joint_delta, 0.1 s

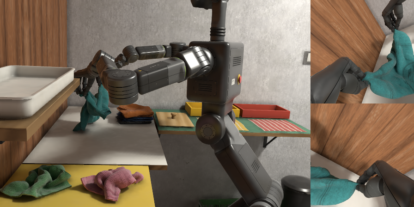R joints 95 24 -96 88 51 -49 58, 611 1 1024, 24 10 -96, 88 39 26, 0, tips 17 37 125, 22 51 126, 8 50 126, -13 47 122, -27 49 109. L joints 55 67 -50 118 51 -53 36, 514 258 1024, 31 -9 -95, -91 28 -32, 0, tips 15 -37 125, 22 -51 126, 3 -48 125, -13 -47 122, -28 -49 110. Torso joints 314. Base. Camera -407 1384 1283, 44 -88 -20, -89 -46 5

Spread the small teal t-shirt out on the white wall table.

R516506502515515517483500t503538480i497478490m497489494r500501500l500501500 L494557519537526507516501t504462481i497523489m502509495r500499500l500500500 T499 B500500500
